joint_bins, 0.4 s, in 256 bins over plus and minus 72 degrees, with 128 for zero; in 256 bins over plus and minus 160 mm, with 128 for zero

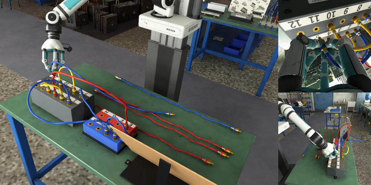R joints 22 61 62 43 46 -81, 811 -175 188, 46 34 -82, 72 40 57, 14, tips 0 -22 143, 16 -6 147, 8 9 145, -6 8 145, -12 -5 146. Torso joints 796. Base. Camera 1442 744 798, -70 -44 -57, -57 82 6

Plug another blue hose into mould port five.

125 152 85 121 136 141 0 128 128 128 128 128 128 128 128 128 128 128 128 128 128 128 128 128 128 128
